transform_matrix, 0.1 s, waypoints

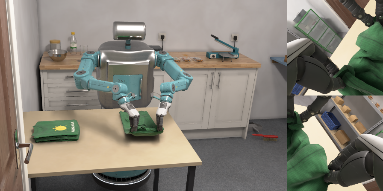R 718 -62 92, 11 5 -99, 92 38 13, 0, tips 16 37 126, 22 51 126, 4 48 125. L 721 74 91, 12 -5 -99, -91 40 -13, 2, tips 14 -35 125, 17 -53 126, 4 -52 126. Base. Camera 2232 -377 856, -91 22 -35, 21 98 5
right matrix: -0.381 0.917 0.114 0.718 0.924 0.378 0.051 -0.062 0.004 0.125 -0.992 0.092; gripper: 0.000; thumb: 0.016 0.037 0.126; index: 0.022 0.051 0.126; middle: 0.004 0.048 0.125
left matrix: -0.403 -0.907 0.118 0.721 -0.915 0.400 -0.048 0.074 -0.004 -0.128 -0.992 0.091; gripper: 0.002; thumb: 0.014 -0.035 0.125; index: 0.017 -0.053 0.126; middle: 0.004 -0.052 0.126
base: 0.000 0.000 0.000

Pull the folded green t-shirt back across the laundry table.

right matrix: -0.381 0.917 0.120 0.720 0.924 0.378 0.052 -0.062 0.002 0.130 -0.991 0.094; thumb: 0.017 0.063 0.116; index: 0.020 0.035 0.119; middle: 0.005 0.042 0.121
left matrix: -0.403 -0.907 0.123 0.722 -0.915 0.400 -0.050 0.073 -0.004 -0.133 -0.991 0.094; gripper: 0.000; thumb: 0.017 -0.062 0.115; index: 0.020 -0.035 0.118; middle: 0.005 -0.043 0.121
